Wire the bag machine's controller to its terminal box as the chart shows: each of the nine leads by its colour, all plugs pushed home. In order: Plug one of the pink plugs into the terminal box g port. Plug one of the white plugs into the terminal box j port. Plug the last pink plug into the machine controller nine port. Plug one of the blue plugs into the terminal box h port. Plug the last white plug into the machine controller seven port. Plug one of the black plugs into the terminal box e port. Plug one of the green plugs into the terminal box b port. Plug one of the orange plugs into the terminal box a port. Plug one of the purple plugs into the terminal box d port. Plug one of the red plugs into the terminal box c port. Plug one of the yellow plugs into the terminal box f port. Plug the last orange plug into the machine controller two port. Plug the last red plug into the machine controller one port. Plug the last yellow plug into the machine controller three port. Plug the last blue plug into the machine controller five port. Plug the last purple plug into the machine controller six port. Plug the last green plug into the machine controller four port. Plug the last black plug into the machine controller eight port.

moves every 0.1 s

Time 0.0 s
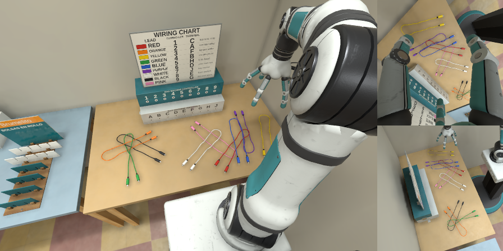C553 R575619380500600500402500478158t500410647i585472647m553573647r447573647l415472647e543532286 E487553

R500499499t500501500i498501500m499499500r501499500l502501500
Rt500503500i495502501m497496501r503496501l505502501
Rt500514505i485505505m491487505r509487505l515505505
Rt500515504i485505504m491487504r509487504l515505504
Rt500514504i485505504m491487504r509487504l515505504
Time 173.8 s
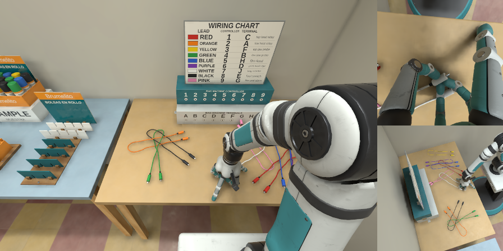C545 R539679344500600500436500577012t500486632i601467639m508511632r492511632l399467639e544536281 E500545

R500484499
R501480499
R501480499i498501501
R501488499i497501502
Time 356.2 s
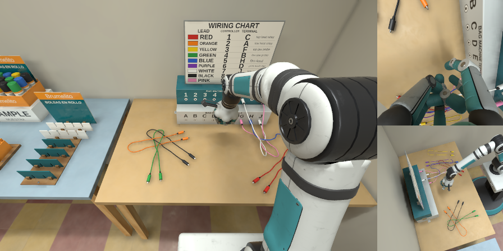C545 R537645392500598521594493533025t500524607i527491647m517523647r504492626l523509581e544538288 E500545

R457510468497499501500
R457510469497499500500
R457510469497499500500
R456511468497499501500
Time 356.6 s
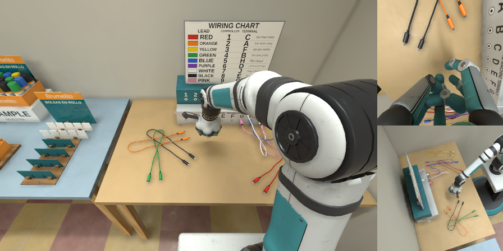C545 R520649380500598518594493534025t500524608i527491647m517523647r504492626l523509581e540537283 E500545

R456511468497498501500
R457511468
R457510468498499501500
R457510469497499501500
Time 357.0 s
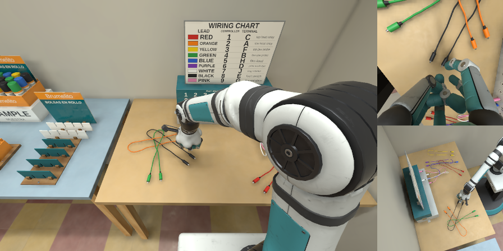C545 R498655365500599514593495536025t500524607i527491647m517523647r504492626l523509581e536536280 E500545

R457511469497499501500
R456511469497498501500
R456510468497498500500
R457510469497499500500
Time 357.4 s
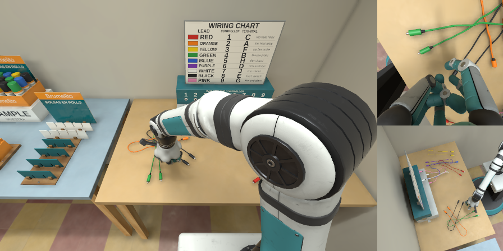C545 R478660351501599510592496538025t500524608i527491647m517523647r504492626l523509581e530537280 E500545

R461509472498499501500
R467508476498499501500
R476506481
R483504487498500501500
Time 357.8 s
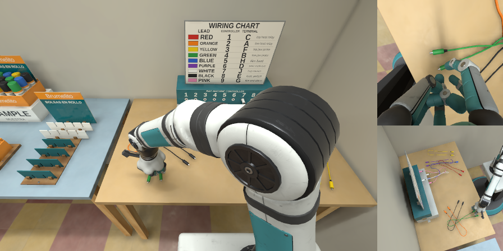C545 R465664341500600508592497539025t500524607i527491647m517523647r504492626l523509581e524539280 E500545

R492501494
hold
R501499499
hold
hold
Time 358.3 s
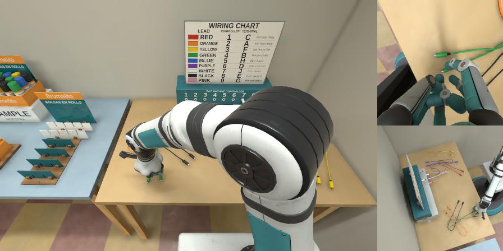C545 R463664341500600507592498539025t500524608i527491647m517523647r504492626l523509581e523539281 E500545

hold
hold
hold
R502499500
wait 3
Ri494502501m496495501
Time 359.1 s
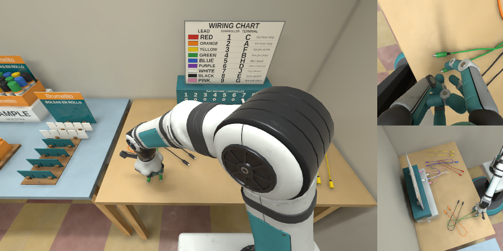C545 R464664341500600507592498539025t500524607i527491647m517523647r504492626l523509581e523539281 E500545

hold
Ri494502501
Ri494502500m496495500
Ri493502500m496495500
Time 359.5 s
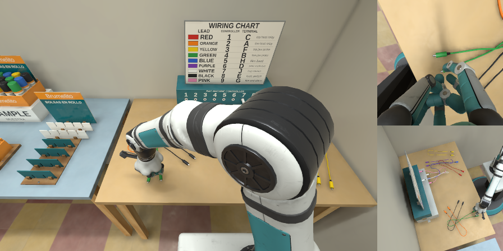C545 R464664341500600507592498539020t500524608i521494648m512517648r504492626l523509581e523539281 E500545

Ri493502499m496495500
Ri492502498m496494499
Rm496495499
hold
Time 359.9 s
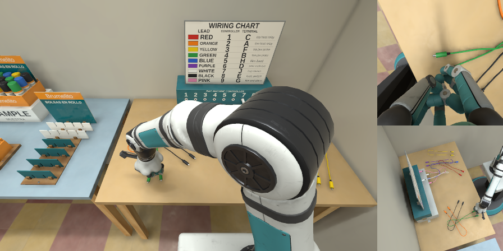C545 R464664341500600507592498539015t500524607i513496647m508511647r504492626l523509581e523539281 E500545

hold
R510499506500495500500
R519499513500491500500
R528499520500488500500
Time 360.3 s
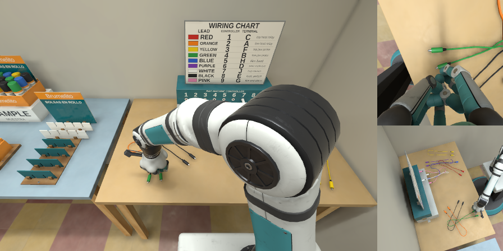C545 R469664345499600506588498547014t500524606i512496647m507510647r504493626l523510581e524539281 E500545

R534499525501484500500t500504492
R538499528501482500500t500503492
R539499528500482500500
R539499529500482500500t500504493
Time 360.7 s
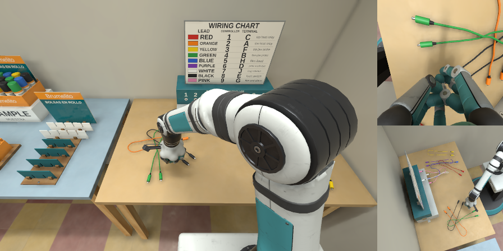C545 R485664357497600506572498569014t500524606i512496647m507510647r504492626l523509581e529539284 E500545

R539499529500482499500
R539499529501482499500t500504494l497497512
R537499528501482500500t500504493
R534499525500484500500t500504492
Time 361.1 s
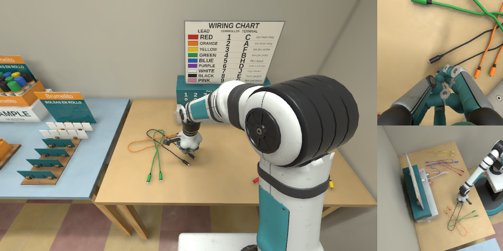C545 R501664370495600505551498586014t500524606i512496647m507510647r504493626l523510581e533540290 E500545

R529499522500487499500
R522499516501490499500
R515499511501493500500t500504493
R508499505500496500500
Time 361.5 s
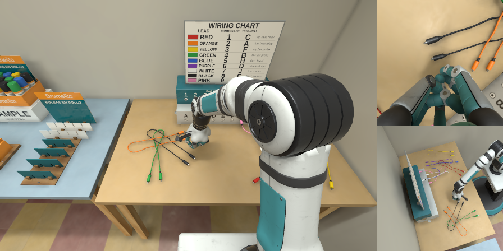C545 R510664376494600504539498592014t500524607i512496647m507510647r504492626l523509580e536541294 E500545

Rt500504493
R501499499
Rt500504493
Rt500503493
hold
Rt500504493
hold
Rt500504493
Rt500504493
R499500499t500504493
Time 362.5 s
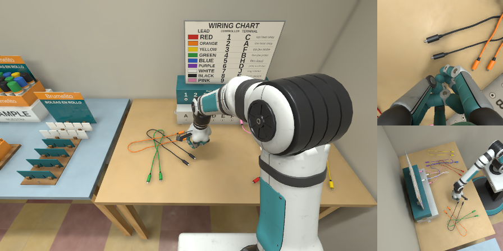C545 R510664377495600504539498592014t500524606i512496647m507510647r504493626l522509580e536542294 E500545

R493506499501501500500t500503493
R486514498501502500500
R482519498500503500500t500504493
R482520499500503500500
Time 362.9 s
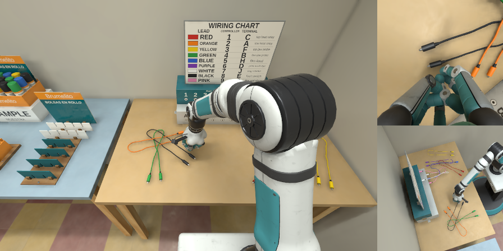C545 R505668376495600505540498591014t500524606i512496647m507510647r504492626l523509580e533544298 E500545

R489517498t500504494
R496513498500501501500t500504493
R501508498t500504493
R502505498t500503492
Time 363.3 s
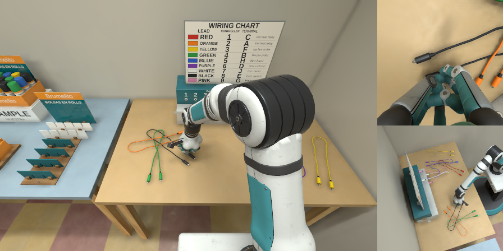C545 R501676376495600504543498590014t500524606i512496647m507510647r504493626l522509580e530546301 E500545

R502502498
R502502498t500504493i499501500m500499499
R502502498m501498499
R501502498t500504494i498502500
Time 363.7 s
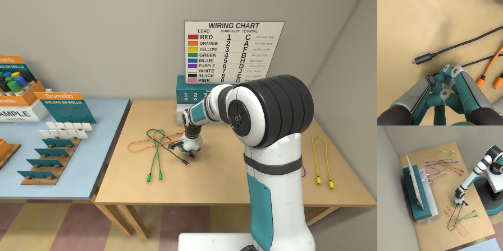C545 R501677376495600505543498590014t500524607i512496647m507510647r504492626l523509580e530546302 E500545

Rm501497499
Rt500504493
R502502499t500503492m500496498
hold
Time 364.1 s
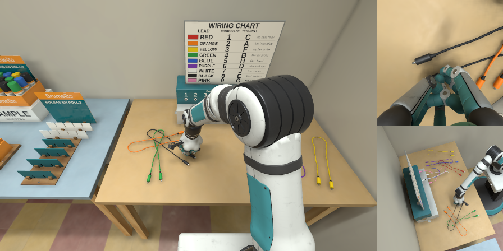C545 R501677376494600505543498590014t500524606i511496647m507510647r504493626l523509580e530546302 E500545

Rt500504493i500500499m500499500
hold
R502499498t500505493i501501499m500499501
R502497498t500504493
